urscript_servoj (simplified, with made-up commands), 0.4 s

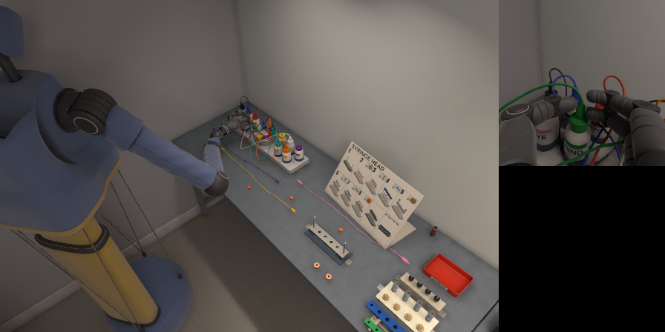R joints 9 40 -38 89 46 -22 126, 872 -523 154, 93 -36 -6, -36 -93 3, 13, tips 0 -19 159, 15 16 159, -15 17 159. Torso joints 927. Base. Camera -764 -1083 1402, 67 24 -70, 23 -97 -10
servoj([0.1637, 0.7045, -0.6630, 1.5490, 0.8102, -0.3911, 2.2057])
rq_move(233)
set_thumb([0.000, -0.019, 0.159])
set_index([0.015, 0.016, 0.159])
set_middle([-0.015, 0.017, 0.159])
set_torso([0.927])
set_base([0.000, 0.000, 0.0000])

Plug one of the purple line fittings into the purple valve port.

servoj([0.1624, 0.7043, -0.6637, 1.5514, 0.8142, -0.3892, 2.2025])
rq_move(226)
set_thumb([0.000, -0.020, 0.158])
set_index([0.015, 0.019, 0.160])
set_middle([-0.015, 0.021, 0.161])
set_base([0.000, 0.000, 0.0002])
